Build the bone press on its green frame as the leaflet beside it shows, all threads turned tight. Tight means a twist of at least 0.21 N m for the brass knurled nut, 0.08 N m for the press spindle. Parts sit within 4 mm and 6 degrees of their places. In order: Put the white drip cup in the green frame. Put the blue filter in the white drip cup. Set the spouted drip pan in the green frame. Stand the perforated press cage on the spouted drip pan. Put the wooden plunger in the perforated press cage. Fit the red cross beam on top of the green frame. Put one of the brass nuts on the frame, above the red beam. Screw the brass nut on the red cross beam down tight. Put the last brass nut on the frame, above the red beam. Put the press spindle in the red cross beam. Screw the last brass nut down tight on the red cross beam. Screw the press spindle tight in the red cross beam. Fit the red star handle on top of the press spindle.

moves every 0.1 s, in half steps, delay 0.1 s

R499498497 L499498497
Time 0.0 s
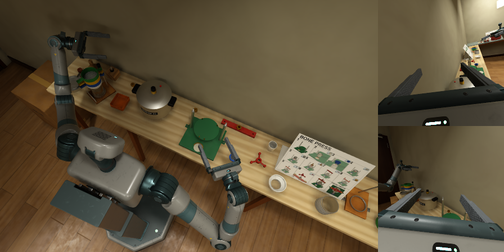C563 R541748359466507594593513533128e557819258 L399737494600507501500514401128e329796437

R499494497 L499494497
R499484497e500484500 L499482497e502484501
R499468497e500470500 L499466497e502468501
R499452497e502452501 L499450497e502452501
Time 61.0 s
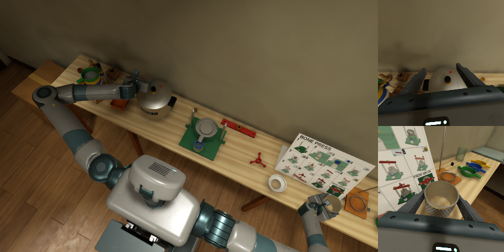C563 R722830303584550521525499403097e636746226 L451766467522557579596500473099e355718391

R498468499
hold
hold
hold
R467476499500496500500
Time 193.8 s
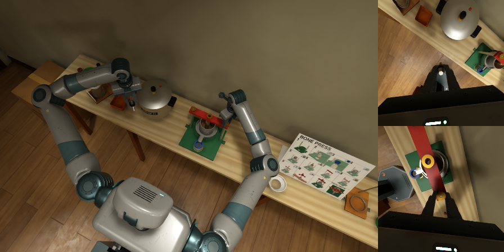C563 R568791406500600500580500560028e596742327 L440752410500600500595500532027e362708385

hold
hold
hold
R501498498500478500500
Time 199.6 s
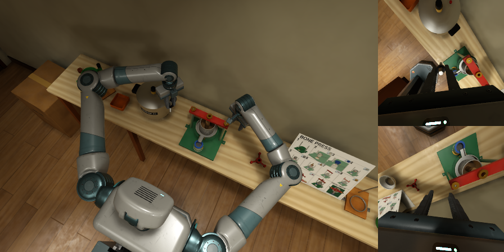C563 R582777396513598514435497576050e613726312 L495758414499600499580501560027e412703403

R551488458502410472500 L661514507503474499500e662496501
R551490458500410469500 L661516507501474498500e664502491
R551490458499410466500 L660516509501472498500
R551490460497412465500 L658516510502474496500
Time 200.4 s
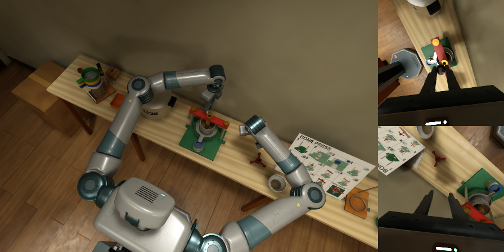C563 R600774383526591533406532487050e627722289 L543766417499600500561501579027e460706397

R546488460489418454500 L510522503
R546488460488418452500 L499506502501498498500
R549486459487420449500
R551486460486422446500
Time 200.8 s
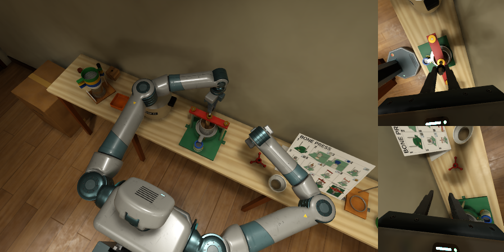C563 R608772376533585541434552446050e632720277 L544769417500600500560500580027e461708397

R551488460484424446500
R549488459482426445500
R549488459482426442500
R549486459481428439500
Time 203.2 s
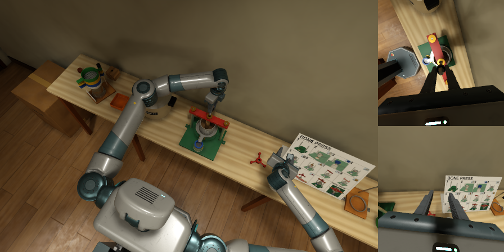C563 R636766355549557566580500440050e636719233 L544769417499600500560500580027e461708397

hold
L496496498
hold
hold
L498496499501494498500
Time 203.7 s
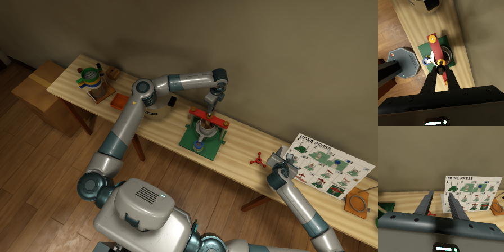C563 R636766355549557566580500440050e636719233 L544769417499600500560500580027e461708397

L498496499501486498500
L498496499501482498500
L498496499500480500500
hold
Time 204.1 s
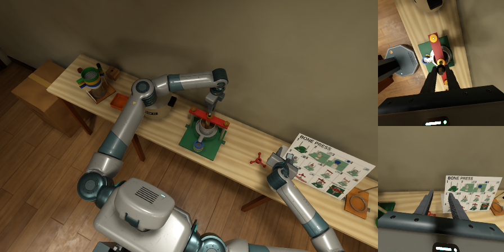C563 R636766355549557566580500440050e636719233 L544769417500600500553500585027e461708397

L498496499500492500500
hold
hold
hold
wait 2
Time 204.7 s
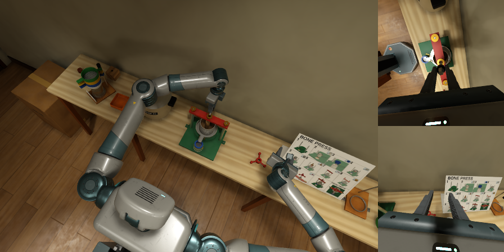C563 R636766355549557566580500440050e636719233 L544769417500600500550500586027e461708397

L495508497500502500500
L495518497498504499500
L495526497
L496530498500504500500
L496540498
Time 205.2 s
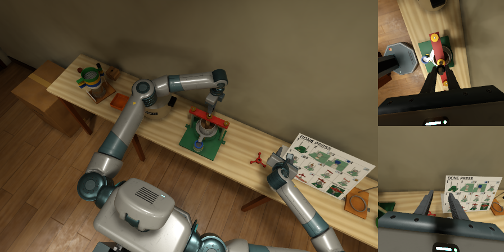C563 R636766355549557566580500440050e636719233 L544772417500600500552500586027e461710398

L496552498e502530501
L496554498e502530501
L496550498e500526500
L496540498
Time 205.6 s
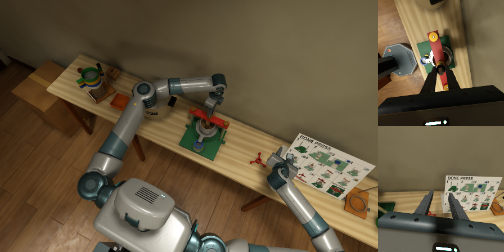C563 R636766355549557566580500440050e636719233 L544781417500600500553500585027e460714398

L496528498
L496516498
hold
hold
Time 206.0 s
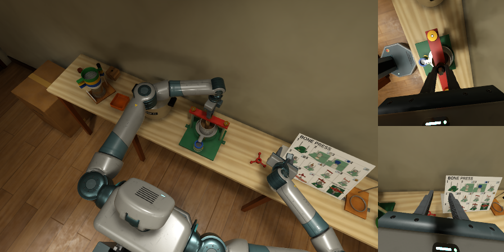C563 R636766355549557566580500440050e636719233 L544785417500600500553500585027e460716398

L496500498500516500490
L496498498500538500500
L496498498500576500500
L496498498500608500500e505508498
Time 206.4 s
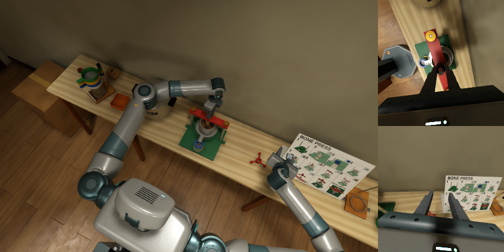C563 R636766355549557566580500440050e636719233 L544785417500600500563500578027e461717398

L496498498498632499500
L496498498498642499500e504502497
L496498498500646500500
L496498498500646500500
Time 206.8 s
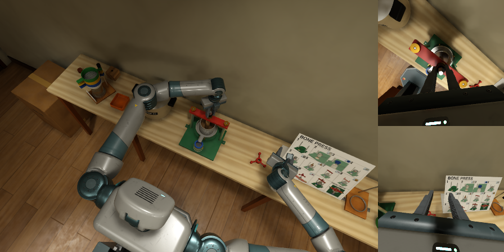C563 R636766355549557566580500440050e636719233 L544785417500600500599500517027e460717399

L496498498500646500500
L496498498500646500500e510506498
L496498498500646500500
L496498498500640500500
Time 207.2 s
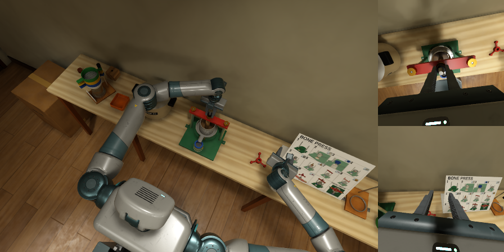C563 R636766355549557566580500440050e636718233 L544785417500600500579500438027e460718399

L496498498500602500500
Le508498497
hold
hold
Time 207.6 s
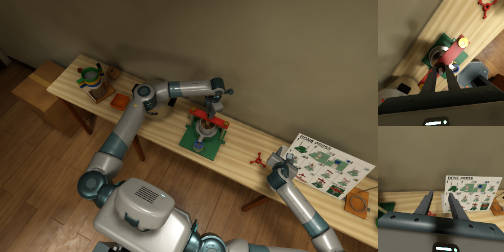C563 R636766355549557566580500440050e636719233 L544785417500600500536500407027e460718399

hold
hold
L499498497500500500511
hold
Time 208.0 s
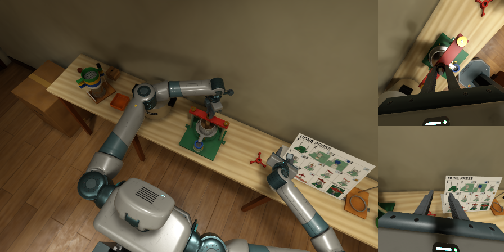C563 R636766355549557566580500440050e636719233 L544785417500600500535500406037e460718399

hold
L496498500
L496498500500476500500
L496498500500432500500
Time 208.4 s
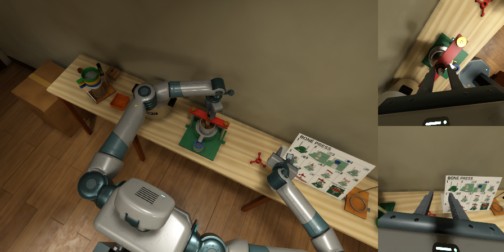C563 R636766355549557566580500440050e636719233 L544785417500600500537500407038e460718399

L496498498500390500500
L496498498500366500500e504500497
L496498498500356500500
L496498498500354500500
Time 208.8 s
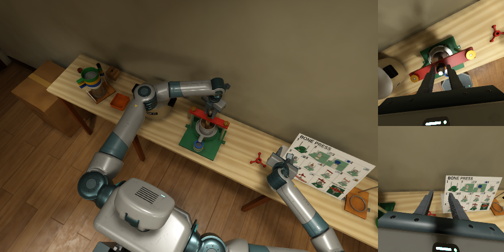C563 R636766355549557566580500440050e636719233 L544785417500600500587500451038e460718399

L496498498500354500500e504494497
L496498498500354500500
L498498499500354500500
L498498499500354500500
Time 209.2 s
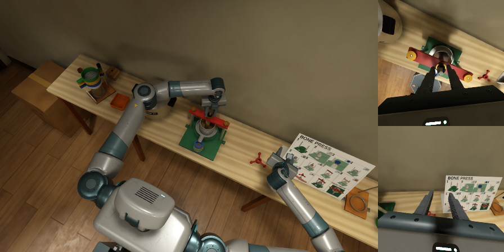C563 R636766355549557566580500440050e636719233 L544785417500600499595500531038e460717399

L496498498500352500500e505498498
L496498498500352500500
L496498498500352500500
L496498498500354500500e508494497
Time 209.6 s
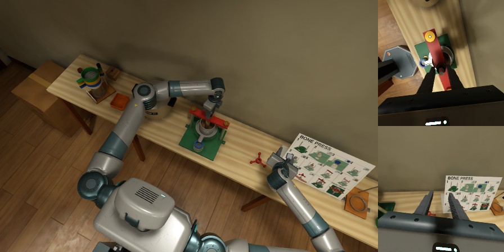C563 R636766355549557566580500440050e636718233 L544785417500600500540500592038e460717399

L496498498500354500500
L498496499500354500500
L496498498500354500500e508496497
L496498500500354500500
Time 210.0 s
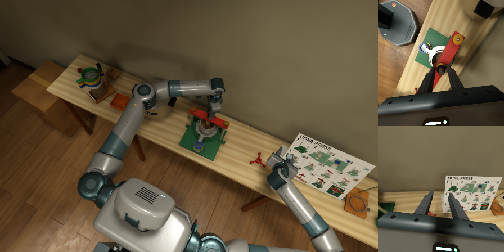C563 R636766355549557566580500440050e636719233 L544785417500600500460500592038e460716399

L496498500500352500500
L496498498500352500500e511494496
L496498498500352500500
L496498498500354500500
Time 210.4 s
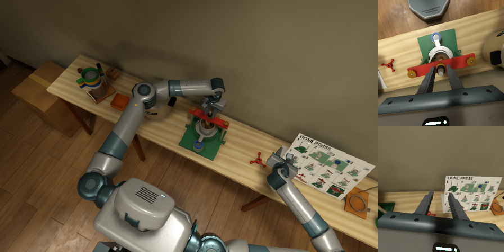C563 R636766355549557566580500440050e636719233 L544786417500600500405500531038e460714398

L496498498500354500500e506494496
L496498498500354500500
L498498499500354500500
L498498499500354500500e509496495
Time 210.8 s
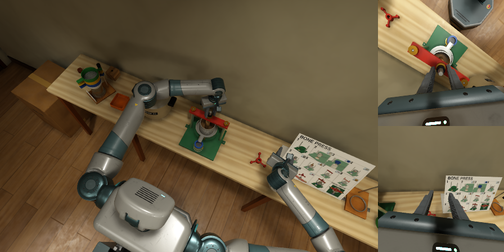C563 R636766355549557566580500440050e636719233 L544785417499600500413500451038e461713398

L496498498501354498500
L496498498501352498500
L496498498500378500500e506496496
L496498498500422500500
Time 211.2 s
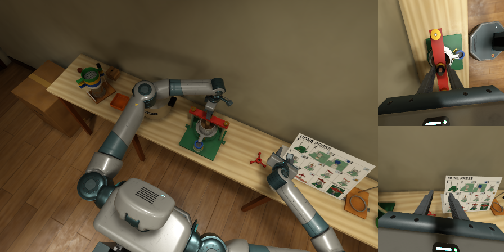C563 R636766355549557566580500440050e636719233 L544786417500600500475500403038e461712398

hold
hold
L496498498500496500482
hold
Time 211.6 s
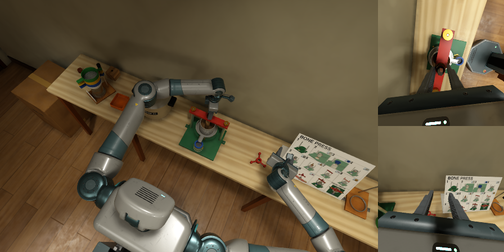C563 R636766355549557566580500440050e636719233 L544786417500600500491500400033e461711398

hold
hold
L497498496500526500500
L497498496500570500500
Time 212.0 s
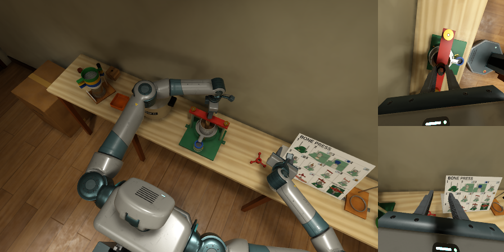C563 R636766355549557566580500440050e636719233 L544786417500600500489500401027e461711398

L496498498500612500504e507510499
L496498498500636500500
L496498498500644500500
L496498498500646500500e507510499
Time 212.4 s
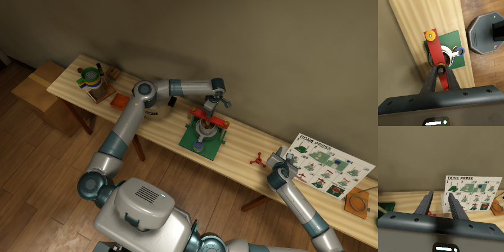C563 R636766355549557566580500440050e636718233 L544786417500600501429500430027e460713398

L497498496500646500500
L497498496500646500500
L497498496500646500500e507512499
L497498496500646500500
